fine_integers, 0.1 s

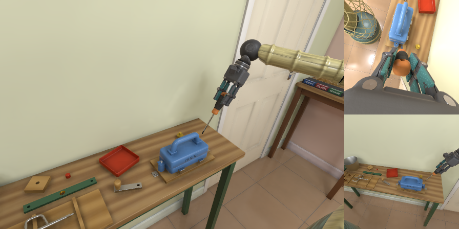R 670 -481 1109, 3 46 -89, 100 -6 0, 32. Base. Camera 191 196 1514, 65 -54 -53, -60 -80 7
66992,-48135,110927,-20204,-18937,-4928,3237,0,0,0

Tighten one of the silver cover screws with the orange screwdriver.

66209,-45150,112488,-21024,-19869,-3448,2312,-2,2,-2
